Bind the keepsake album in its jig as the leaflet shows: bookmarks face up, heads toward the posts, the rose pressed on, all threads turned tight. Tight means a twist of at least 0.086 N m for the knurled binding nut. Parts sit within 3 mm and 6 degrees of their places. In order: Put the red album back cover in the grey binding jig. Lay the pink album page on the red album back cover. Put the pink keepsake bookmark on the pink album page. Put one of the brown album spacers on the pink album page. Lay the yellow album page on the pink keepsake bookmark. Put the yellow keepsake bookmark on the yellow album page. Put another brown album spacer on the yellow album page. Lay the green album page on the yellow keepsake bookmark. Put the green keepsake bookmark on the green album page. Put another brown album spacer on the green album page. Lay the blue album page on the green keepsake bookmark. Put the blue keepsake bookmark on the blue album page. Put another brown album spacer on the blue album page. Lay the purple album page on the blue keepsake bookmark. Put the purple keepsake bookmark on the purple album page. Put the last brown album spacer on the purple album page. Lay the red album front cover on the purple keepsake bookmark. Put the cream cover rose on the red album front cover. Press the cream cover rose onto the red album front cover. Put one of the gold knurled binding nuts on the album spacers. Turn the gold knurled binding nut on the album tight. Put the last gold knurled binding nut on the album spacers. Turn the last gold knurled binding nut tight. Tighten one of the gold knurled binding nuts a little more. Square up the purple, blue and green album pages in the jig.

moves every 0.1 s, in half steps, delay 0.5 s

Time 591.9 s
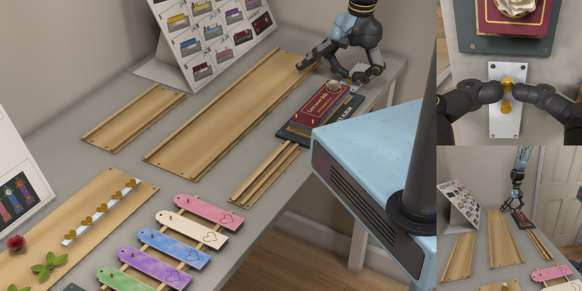C536 R576706598496600502416496554009t500481658i530620661m500513659r470619662e577533545

Ri500498501r500494503
R500498500t500504498r500495503
R500490500
R500480498500498500500i500503498r500496502
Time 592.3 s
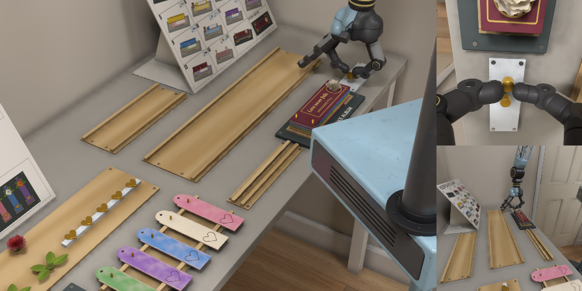C536 R575704598497600501416496554009t500482658i530613667m500514660r470611668e576532543

R495468492500488500500
R489460485500476500500
R481458477500462500500m500494497r500497501
R476464466500448500500t500505497i500502498m500493496r500496501e506470462
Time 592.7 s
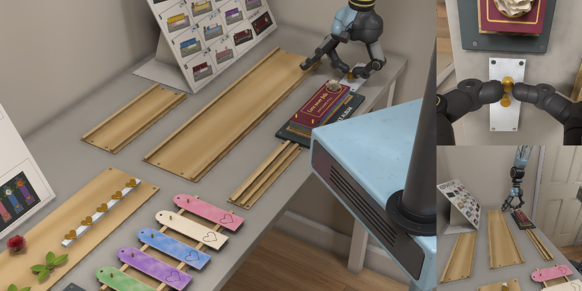C536 R575703598497600501416496554008t500482658i530606672m500513660r470604672e576531543

R469476458500434500500t500506497m500492496r500496502
R465488454500422500500i500502499m500490495
R461498447500412500500t500507496r500498501
R457500443500406500500t500508496m500488494
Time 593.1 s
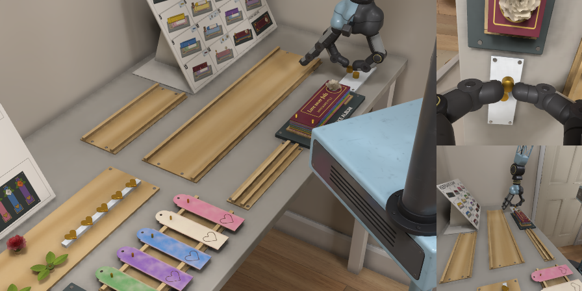C536 R574696596496600501410496543008t500482658i530607671m500513660r470600674e578526537

R454500437498402500500i500503498
R452500437498398500500
R452500437498394502500e503492488
R452500435498394502500e499492488
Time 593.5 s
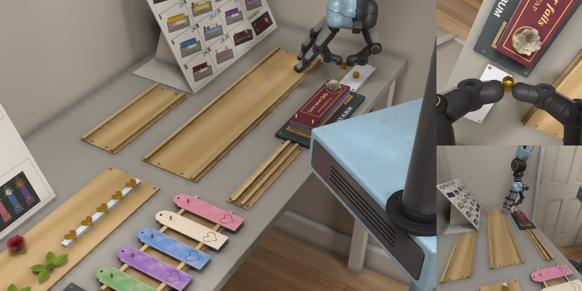C536 R568692588497600500400497502008t500482658i530604673m500513660r470596676e580522532

R452498437500398502500e499494490
R454500439500402500500
R458500441498406500500
R459500445498414502500
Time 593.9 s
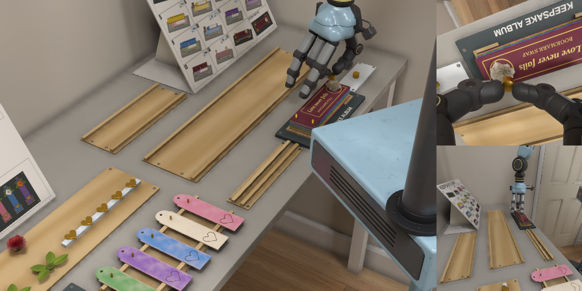C536 R559692576498600498424497435008t500482658i530606672m500513660r470595676e582520529

R465500454498424502500
R471502458500434502500
R476506468500448502500
R484508475498462500500
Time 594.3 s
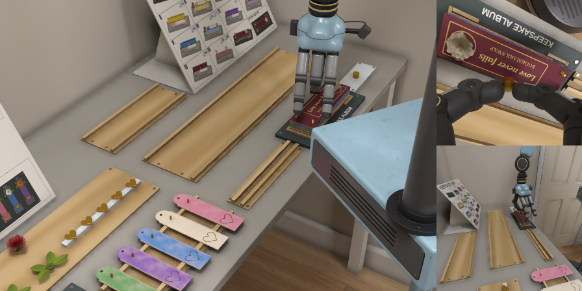C536 R548692560501600497499497400008t500482658i530606672m500513660r470595676e580518526

R491508485498478500500
R494508494500490500500
R498504498t500507496m500490494
Rt500505497m500493496r500499500
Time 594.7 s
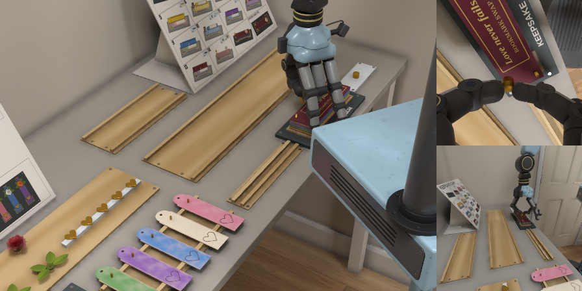C536 R540692551502600497551497414008t500482658i530606672m500513660r470595676e579518526

R502500500500500500500t500504498m500494497r500501500
Ri500503498r500502499
R500500500
R500504500r500502499
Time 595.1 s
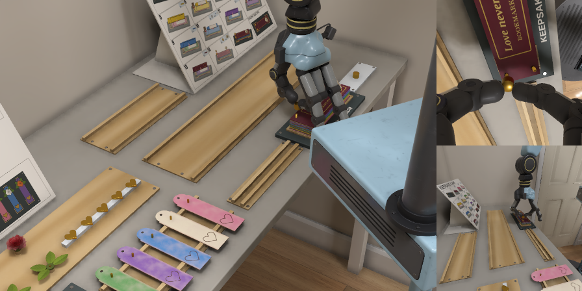C536 R539694548502600497563496422008t500482658i530606672m500513660r470595676e578519527

R500508502
R498510502500498500500
R498508500
hold
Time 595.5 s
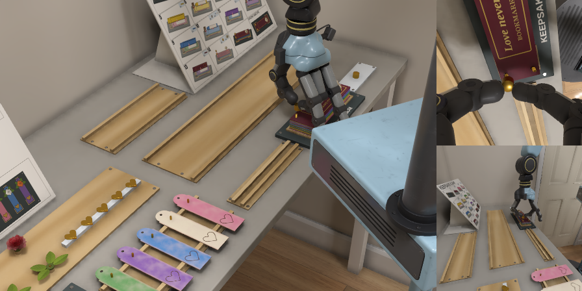C536 R539694548502600497563496422008t500482658i530606671m500513660r470596676e578519527

R500502500
hold
hold
hold
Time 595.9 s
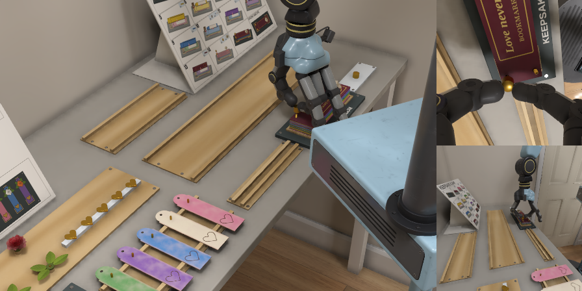C536 R538696548502600497564496423008t500482659i530607671m500513660r470597675e577520528

R500502498
R500504498
R498508500
R500508500
R500508500
R502506500
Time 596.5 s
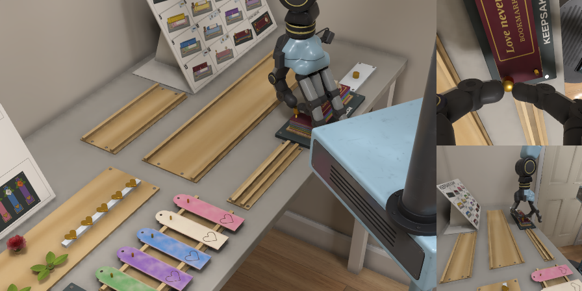C536 R538696548502600497564496423008t500482659i530607671m500513660r470597675e576521529

R500506500
R500504500
R500500500t500505497i500503498m500493496
Ri500502498m500492496r500499500
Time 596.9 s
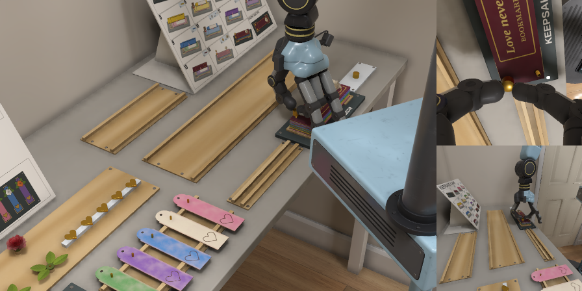C536 R538698548502600497564496423008t500482659i530607671m500513660r470597675e575522530

Rr500498501
Ri500501499
hold
hold
R500498500500526500500t500504498i500504497m500494497r500499501
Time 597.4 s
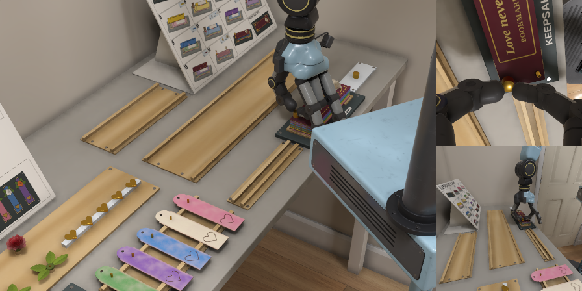C536 R538699548502600497564496423008t500482658i530607671m500514661r470597675e574522530

R500498500500554502500
R498498500500582500500i500505497m500493496
R500500500500600500500t500505497m500492495
R498500500500610500500t500506497m500490495
R500498500500612500500t500507496m500489494r500500499
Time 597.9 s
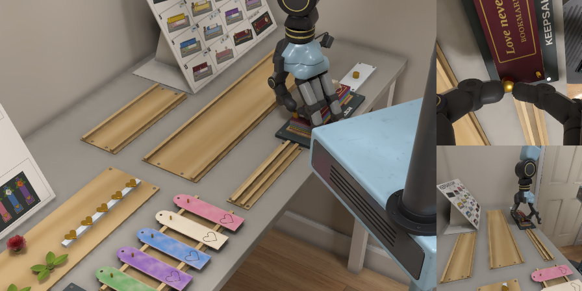C536 R538699548502600497562496422008t500482658i530604673m500514661r470595676e574522530

R500498500500612498500m500488493
R498498502500612498500t500509495m500487492e464494474
R498500502500612500500
R498500500500612500500
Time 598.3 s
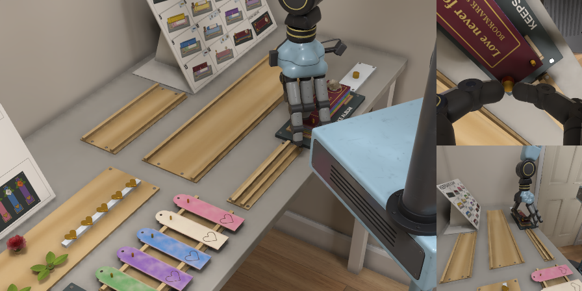C536 R538699548500600496514496401008t500482658i530605672m500514661r470595677e571521528

R500498500500612500500
R500498500500610500500
R500498500500610500500e460500467
R500498500500612498500
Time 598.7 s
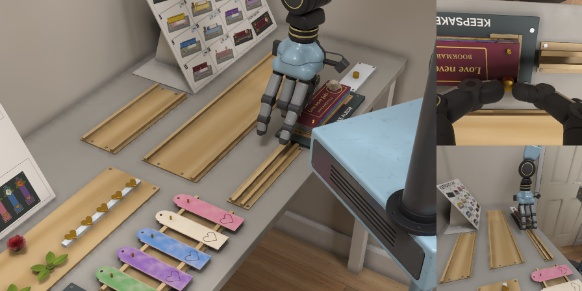C536 R538699548498600497437496423008t500482658i530608670m500513661r470594676e565520523

R498498500500612498500
R498500500500612500500
R500500500500610500500
R500498500500608500500
